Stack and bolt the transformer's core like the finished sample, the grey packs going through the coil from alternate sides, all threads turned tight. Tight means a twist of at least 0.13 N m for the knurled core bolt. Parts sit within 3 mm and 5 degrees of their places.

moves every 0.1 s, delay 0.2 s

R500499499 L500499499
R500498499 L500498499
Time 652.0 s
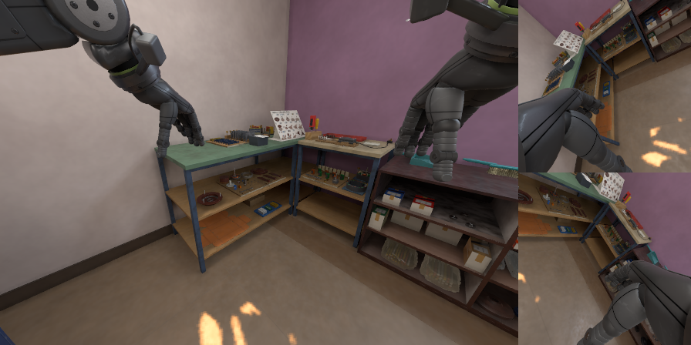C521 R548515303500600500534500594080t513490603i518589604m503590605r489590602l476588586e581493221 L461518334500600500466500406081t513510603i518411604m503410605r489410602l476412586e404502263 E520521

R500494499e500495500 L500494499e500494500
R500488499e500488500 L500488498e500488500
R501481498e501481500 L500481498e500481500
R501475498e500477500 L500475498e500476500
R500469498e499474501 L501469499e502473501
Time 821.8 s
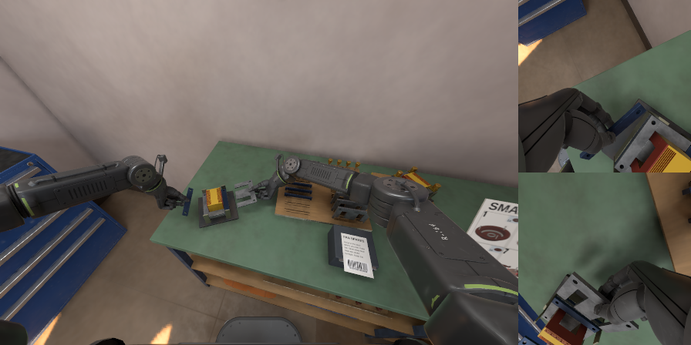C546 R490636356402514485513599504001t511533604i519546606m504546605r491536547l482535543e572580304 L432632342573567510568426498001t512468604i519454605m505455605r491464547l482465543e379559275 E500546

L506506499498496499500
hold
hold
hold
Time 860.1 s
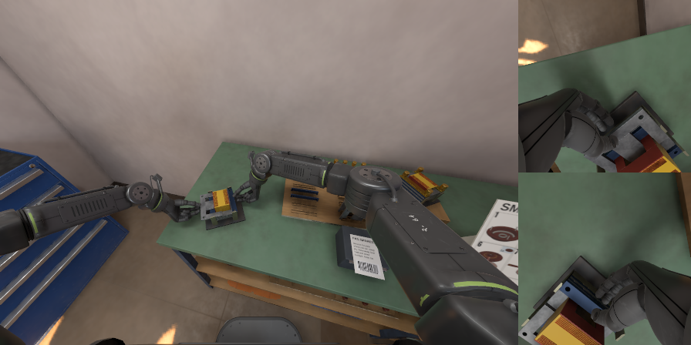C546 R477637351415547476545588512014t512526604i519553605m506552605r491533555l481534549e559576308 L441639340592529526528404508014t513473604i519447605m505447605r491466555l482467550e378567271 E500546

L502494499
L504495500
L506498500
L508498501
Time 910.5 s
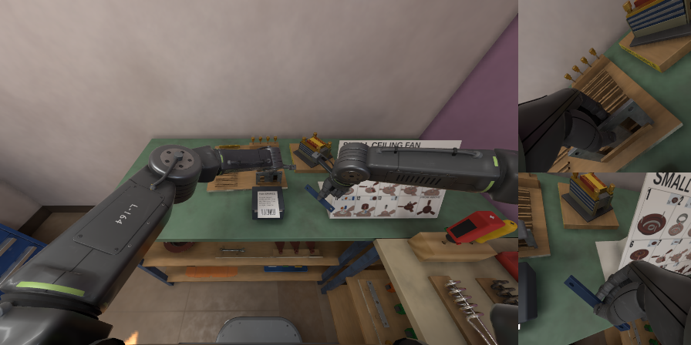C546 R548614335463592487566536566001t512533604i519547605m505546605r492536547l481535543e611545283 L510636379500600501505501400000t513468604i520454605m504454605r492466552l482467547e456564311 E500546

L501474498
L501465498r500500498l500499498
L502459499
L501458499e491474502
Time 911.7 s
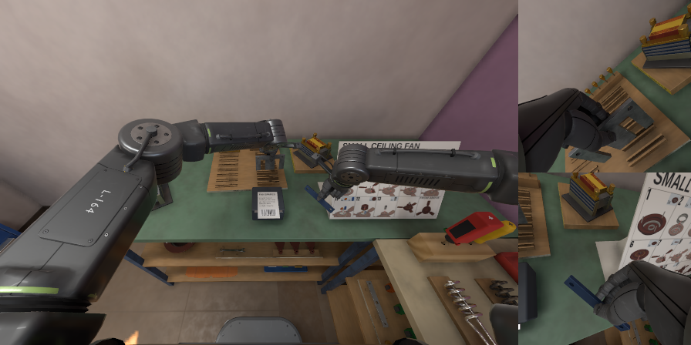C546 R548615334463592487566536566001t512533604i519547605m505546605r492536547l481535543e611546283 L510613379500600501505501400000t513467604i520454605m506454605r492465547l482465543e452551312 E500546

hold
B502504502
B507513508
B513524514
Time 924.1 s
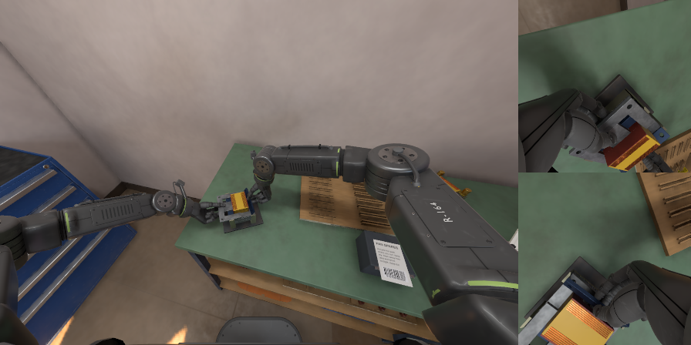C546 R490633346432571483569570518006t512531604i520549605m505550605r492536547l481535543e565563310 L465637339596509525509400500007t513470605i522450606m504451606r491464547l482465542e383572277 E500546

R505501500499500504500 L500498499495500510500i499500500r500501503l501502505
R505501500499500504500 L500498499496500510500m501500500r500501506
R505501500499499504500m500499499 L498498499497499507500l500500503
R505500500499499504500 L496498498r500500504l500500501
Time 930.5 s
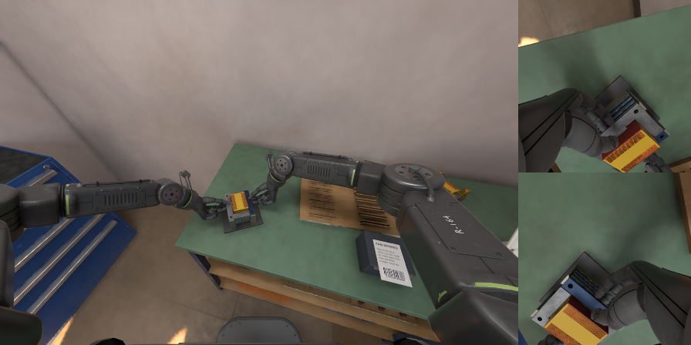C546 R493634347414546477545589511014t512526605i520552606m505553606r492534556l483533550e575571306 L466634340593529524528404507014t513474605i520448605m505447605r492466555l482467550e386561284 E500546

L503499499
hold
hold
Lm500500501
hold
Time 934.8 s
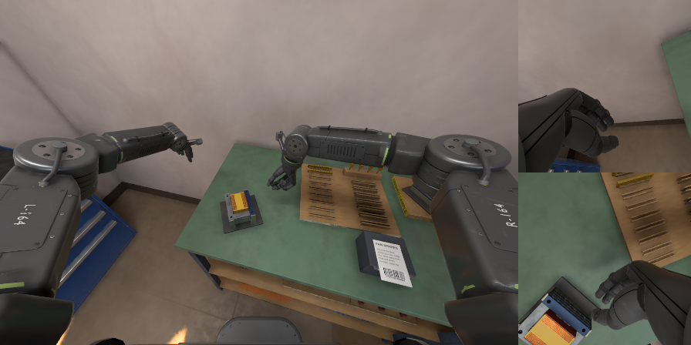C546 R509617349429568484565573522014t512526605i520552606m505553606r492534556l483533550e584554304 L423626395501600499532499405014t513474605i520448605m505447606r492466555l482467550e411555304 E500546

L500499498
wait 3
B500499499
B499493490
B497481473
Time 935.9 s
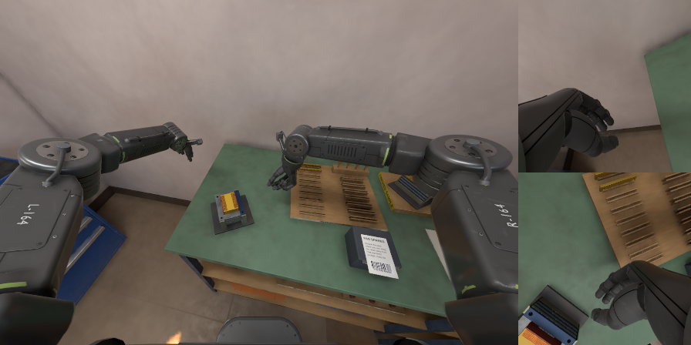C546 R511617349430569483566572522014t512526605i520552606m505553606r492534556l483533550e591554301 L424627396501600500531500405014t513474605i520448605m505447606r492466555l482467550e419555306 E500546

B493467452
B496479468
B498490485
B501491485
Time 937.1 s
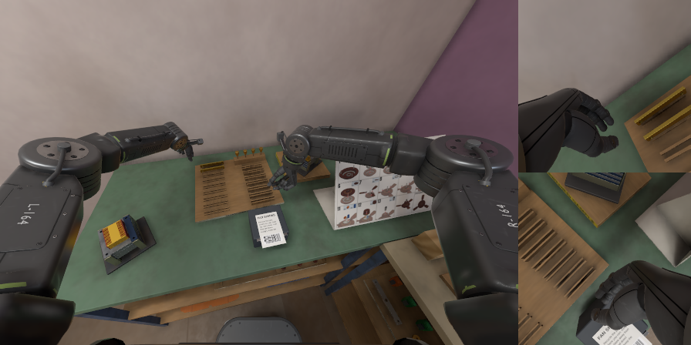C546 R509617348428568483564573522014t512526605i520552606m505553606r492534556l483533550e586554302 L422626396499600500531500405014t513474605i520448605m505447606r492466555l482467550e414555306 E500546

hold
hold
hold
hold
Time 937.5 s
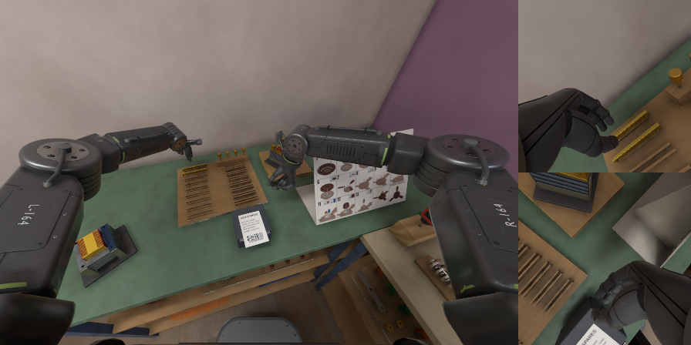C546 R509616349429568484565573522014t512526605i520552606m505553606r492534556l483533550e584554306 L422626397500600500532500405014t513474605i520448605m505447606r492466555l482467550e412556306 E500546

hold
hold
hold
hold
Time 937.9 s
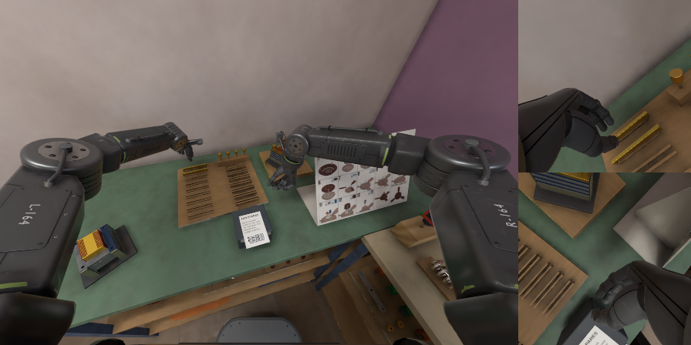C546 R510617349429568483565573522014t512526605i520552606m505553606r492534556l483533550e584554304 L423626396500600500531500405014t513474605i520448605m505447606r492466555l482467550e412556305 E500546

hold
hold
hold
L501506498
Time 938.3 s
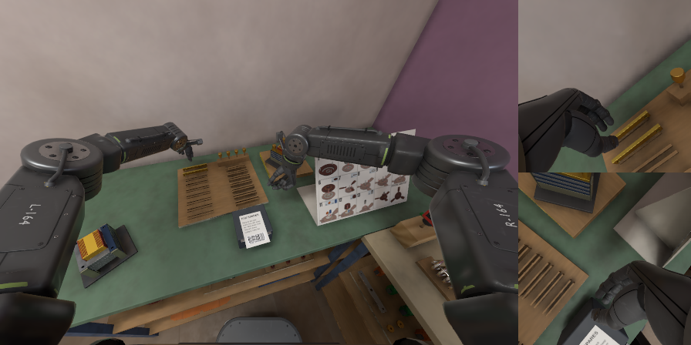C546 R510617349429568483565573522014t512526605i520552606m505553606r492534556l483533550e584554304 L423627396500600500531500405014t513474605i520448605m505447606r492466555l482467550e413556305 E500546

L501514498501500500500
L501525498
L501532498502499500500
L501534498
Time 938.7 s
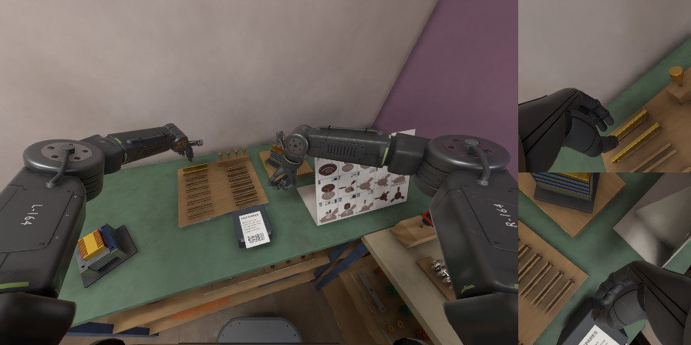C546 R510617349429568484565573522014t512526605i520552606m505553606r492534556l483533550e584554305 L423628396500600500531500405014t513474605i520448605m505447606r492466555l482467550e413557305 E500546

L502532497
L502526497501500501500
L501520498
L501515498
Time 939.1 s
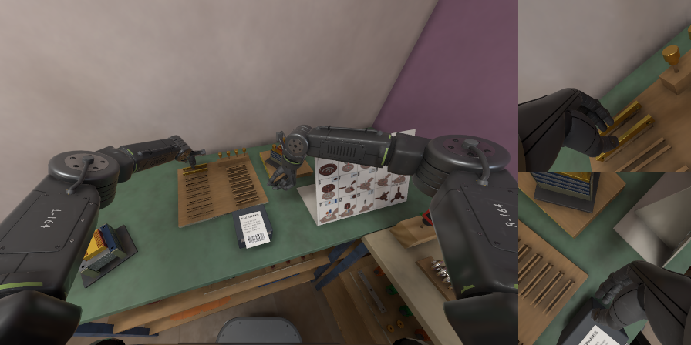C546 R510617349429568484565573522014t512526605i520552606m505553606r492534556l483533550e584554305 L423639396500600502532501405014t513474605i520448605m505447606r492466555l482467550e416564306 E500546

L501512498
L501508498
hold
hold
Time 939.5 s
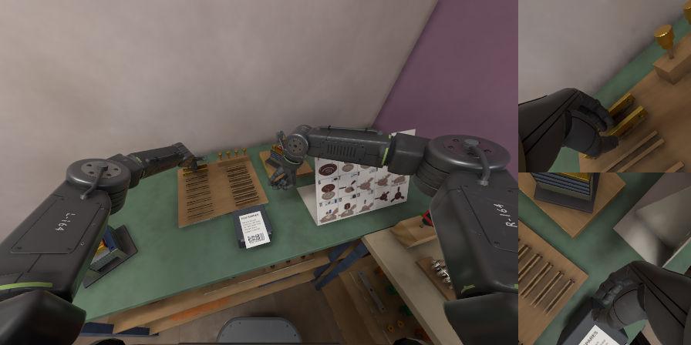C546 R510617349429568484565573522014t512526605i520552606m505553606r492534556l483533550e584554305 L423646396499600502532502405014t513474605i520448605m505447606r492466555l482467550e418569306 E500546

hold
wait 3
L502498498
hold
hold
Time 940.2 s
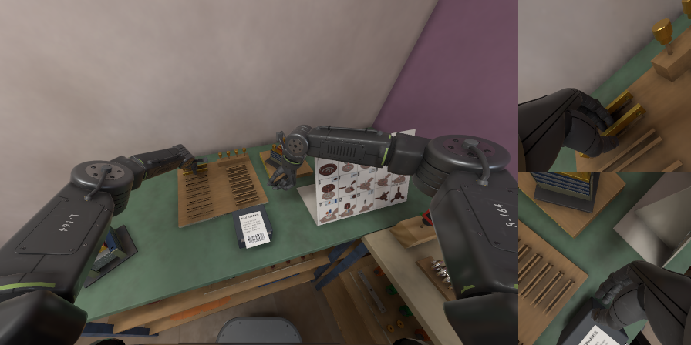C546 R510617349429568484565573522014t512526605i520552606m505553606r492534556l483533550e584554305 L423647396499600502532502405014t513474605i520448605m505447606r492466555l482467550e419570306 E500546

hold
Lt500496500i500502501m500504500
Lt500494500i500504501m500506500
Li500505500m500506500
Lt500494499i500507499m500506499
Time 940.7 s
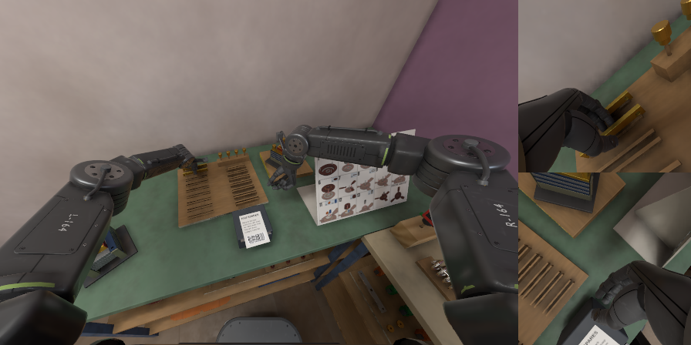C546 R510617349429568484565573522014t512526605i520552606m505553606r492534556l483533550e584554305 L423647396499600502532502405011t513472605i520448606m505449606r492466555l482467550e419569306 E500546

L501498499t500494499i500507499m500501499
L501493499t500498500i499502500m500502499
L501486498t501492497i498503498m499505497r500500499l500500499
L501476498t501487495i498506497m499508497r500500497l500500498e491481499
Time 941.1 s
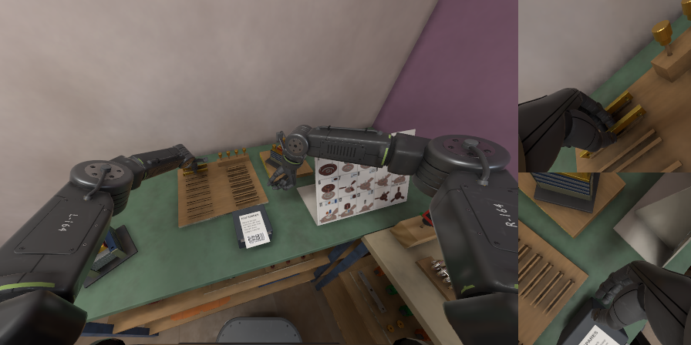C546 R510617349429568484565573522014t512526605i520552606m505553606r492534556l483533550e584554305 L423647396499600502532502405003t513469605i521453606m506452606r492466555l482467550e419569306 E500546

L502470496500499499500t502483493i498507497m499508496e488476499
L504467492499497498500t502485494l501500498
L506470487497494496500r500500498l501500498
L506477485497494496500i499508497r500500498
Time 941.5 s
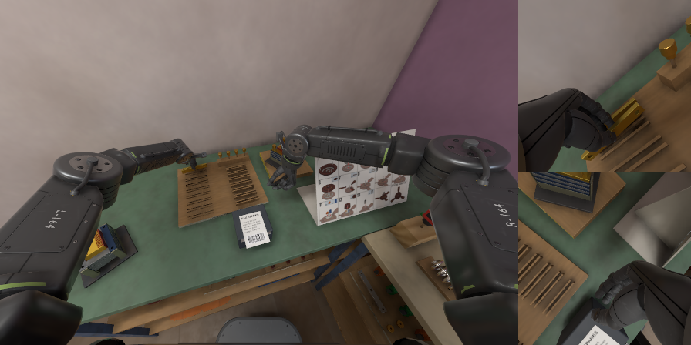C546 R510617349429568483565573522014t512526605i520552606m505553606r492534556l483533550e584554305 L423639396500600502533502406001t513467604i520453605m505454605r492466553l482467548e416564306 E500546

L506485487497494496500t501486495m500507497r500500498l500500498
hold
L503497495r500500498l500500498
hold
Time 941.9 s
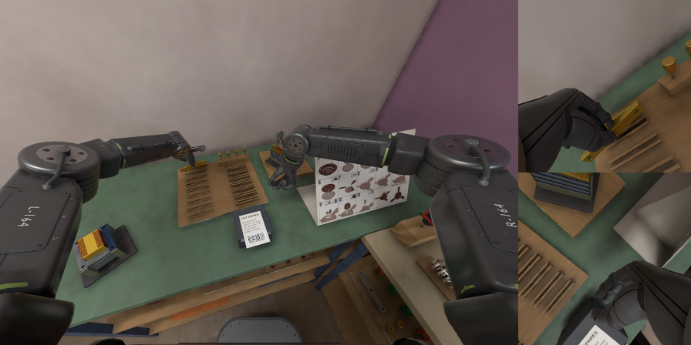C546 R510617349429568484565573522014t512526605i520552606m505553606r492534556l483533550e584554305 L425632392504600500538498408001t513467604i520453606m505454605r492466551l483467546e411557304 E500546

hold
Lt500485494r500499498l500499499
hold
B500501504
B500504515
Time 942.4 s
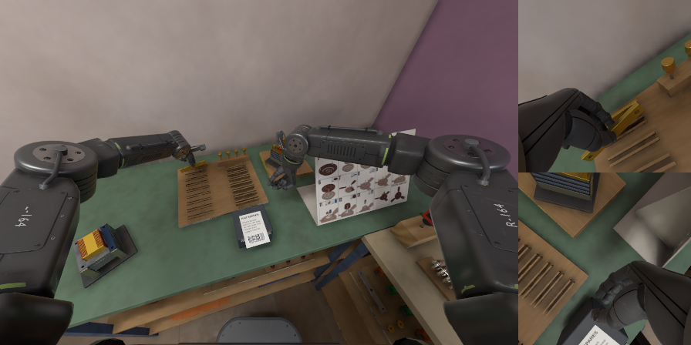C546 R510617349429568484565573522014t512526605i520552606m505553606r492534556l483533550e584554305 L425632391505600499540497408001t513467604i520453605m505454606r492466549l482467544e410556304 E500546

B500508532
B500512548
B500515561
B500517569
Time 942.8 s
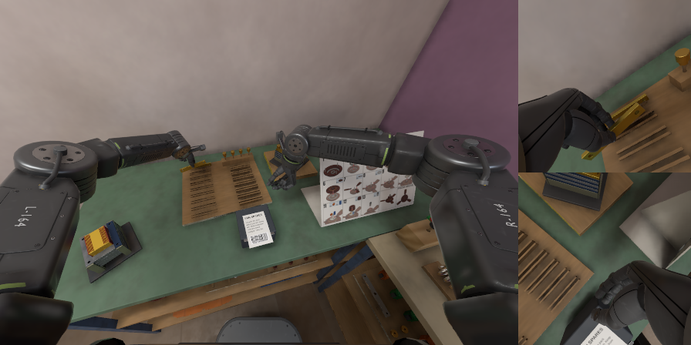C546 R509617349429568483565573522014t512526605i520552606m505553606r492534556l483533550e582554304 L424632391504600499540497408001t512467604i520453605m505454606r492466548l482466543e408556303 E500546

B500518572
B499517569
B499515562
B500512552
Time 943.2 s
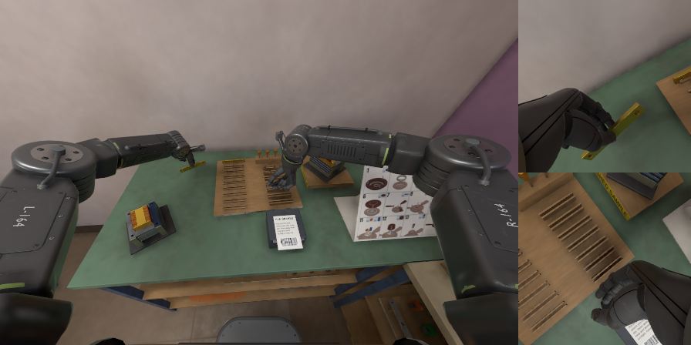C546 R509617349429568483565573522014t512526605i520552606m505553606r492534556l483533550e584554304 L425632390505600499540497408001t512467604i520453605m505454606r492466548l482466543e410556303 E500546

B500509537
B500505520
B501503511
B502504517
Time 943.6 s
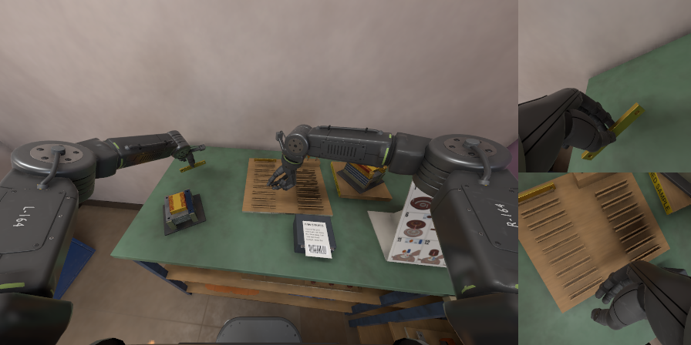C546 R510616349429569484565573522014t512526605i520552606m505553606r492534556l483533550e583554305 L425632391505600499540497408001t512467604i520453605m505454606r492466548l482466543e409556303 E500546

B503507533
B505511550
B506514562
B506516569
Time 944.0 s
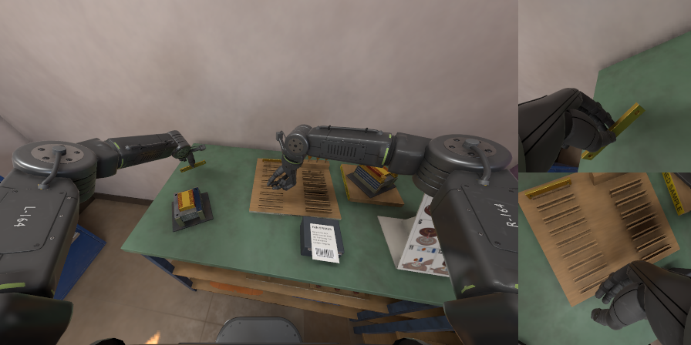C546 R509617349429568484565573522014t512526605i520552606m505553606r492534556l483533550e582554304 L424631391504600499540497408001t512467604i520453605m505454606r492466548l482466543e408556303 E500546

B506517571
B507516569
B506514561
B504511549
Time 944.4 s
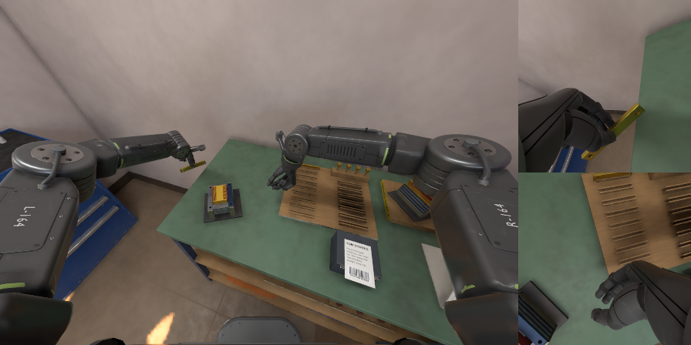C546 R509617348429568483565573522014t512526605i520552606m505553606r492534556l483533550e584554304 L425632390505600499540497408001t512467604i520453605m505454606r492466548l482466543e410556303 E500546

B503508534
B502504517
hold
hold
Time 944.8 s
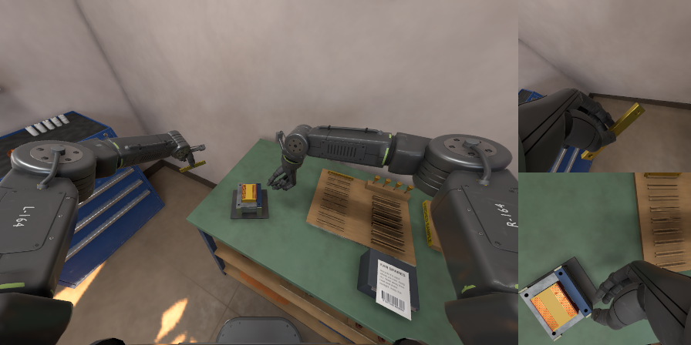C546 R510617348429569483565573522014t512526605i520552606m505553606r492534556l483533550e585554304 L425632390505600499540497408001t512467604i520453605m505454606r492466548l482466543e410556303 E500546

hold
hold
hold
R506500502501498498500
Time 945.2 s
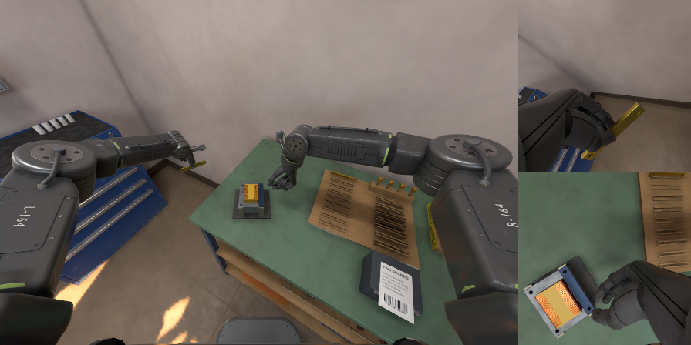C546 R509617349429568484565573522014t512526605i520552606m505553606r492534556l483533550e583554304 L425632391505600499540497408001t512467604i520453605m505454606r492466548l482466543e409556303 E500546

R514501505502497497500
R525501510504494495500
R533502513506492493500
R542503518507489491500e507491496
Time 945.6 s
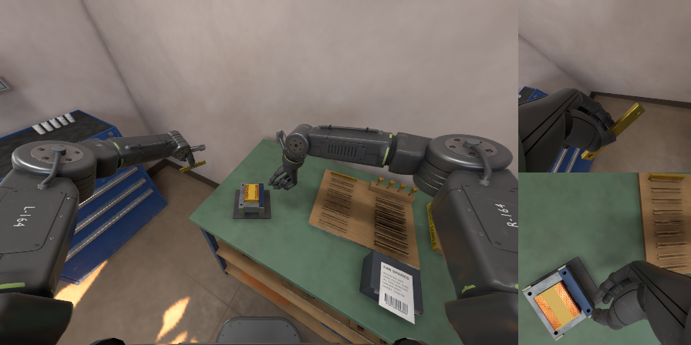C546 R511617350430570483566572524014t512526605i520552606m505553606r492534556l483533550e584554304 L425632391505600499540497408001t512467604i520453605m505454606r492466548l482466543e410556303 E500546

R549504521508488489500e506487497
R554504524509487487500e508488495
R557504525510486486500e510494494
R558505525510485486500e510499494
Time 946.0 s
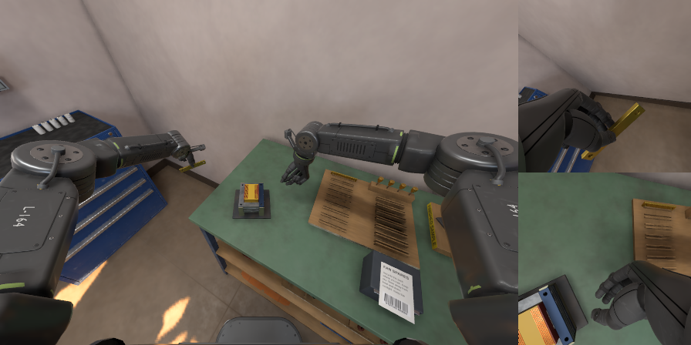C546 R524618355439577481568563536014t512526605i520552606m505553606r492534556l483533550e587551302 L425632391505600499540497408001t512467604i520453605m505454606r492466548l482466543e409556303 E500546

R559505525510485486500e510501494
R559506526510485486500
R559505526511485486500
R558506525511485486500
